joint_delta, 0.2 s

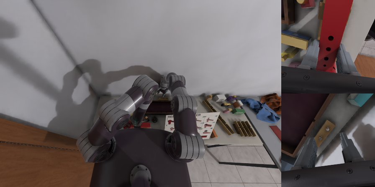R joints 3 73 15 53 0 38 42, 569 -215 875, 0 0 -100, 70 71 0, 50. L joints -47 53 17 131 10 -27 128, 242 20 906, 12 -2 -99, -99 -1 -12, 37. Torso joints 852. Base. Head 0 56. Camera 14 -2 1715, 56 0 -83, 0 -100 0

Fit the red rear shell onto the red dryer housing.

R500502499498500501500500 L492502506501513486497490 B500500500
